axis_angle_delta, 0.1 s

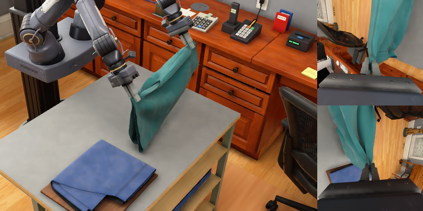R 675 -323 247, 62 -3 -79, 79 -3 62, 6. L 691 79 284, 62 -2 -79, -79 3 -62, 8. Base. Camera 1327 -1359 1189, -37 69 -62, 86 51 6

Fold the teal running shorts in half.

right position: -1.8 0.0 -0.9; rotation: -0.87 0.41 -0.26 0.1; gripper: 0.7
left position: -1.8 0.1 -0.8; gripper: 0.5
base: 0.0 0.0 0.0
